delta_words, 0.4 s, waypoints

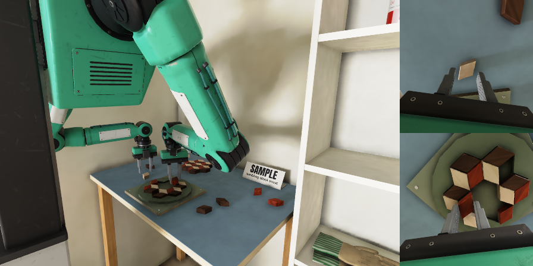R -109 386 889, 0 100 1, -96 0 -27, 28. L -270 409 1028, 0 100 0, 90 0 45, 42. Camera 452, 0 21 98, 100 0 0

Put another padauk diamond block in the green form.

R right 2 down 19 tipaway 0 close 28 L right 1 down 11 near 2
